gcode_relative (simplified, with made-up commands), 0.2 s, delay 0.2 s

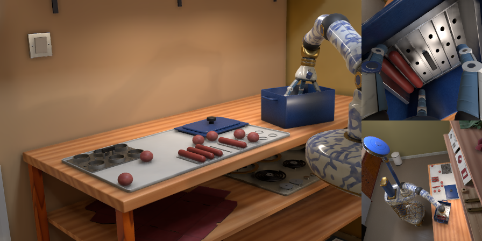R 550 -371 78, 5 18 -98, 98 17 8, 142, tips 0 -83 146, 73 41 146, -72 42 146. Base. Camera -552 1283 505, 72 -64 -25, -67 -74 -4

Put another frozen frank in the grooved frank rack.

G91 G1 X-0.1 Y5.0 Z42.1
M100 (thumb) 0.0 -2.4 -1.7
M100 (index) 2.1 1.8 -1.4
M100 (middle) -2.2 0.5 -0.9
